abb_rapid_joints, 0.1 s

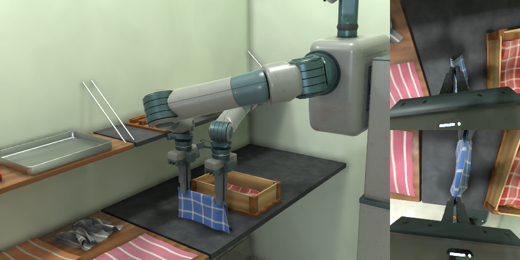R joints 72 -18 -106 85 -109 79 -72, 391 249 116, 3 1 -100, -2 -100 -1, 9. L joints 79 44 -107 104 73 -67 65, 564 247 116, 3 -1 -100, -1 -100 1, 9. Torso joints 811. Base. Camera -551 1476 816, 63 -73 -27, -77 -64 -4
T_ROB_R: MoveAbsJ [71.6,-17.9,-106.1,84.9,-108.6,78.8,-71.8], vmax, fine, tool0;
T_ROB_R: g_MoveTo 8.6;
T_ROB_L: MoveAbsJ [78.6,43.7,-107.3,104.4,73.2,-67.2,64.7], vmax, fine, tool0;
T_ROB_L: g_MoveTo 8.9;
Set_torso [810.7];
Set_base [0.0,0.0,0.0];

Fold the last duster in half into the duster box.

T_ROB_R: MoveAbsJ [75.1,-16.5,-103.7,89.3,-106.5,81.5,-70.1], vmax, fine, tool0;
T_ROB_R: g_MoveTo 4.4;
T_ROB_L: MoveAbsJ [81.4,43.4,-105.8,106.8,74.8,-70.5,66.4], vmax, fine, tool0;
T_ROB_L: g_MoveTo 4.2;
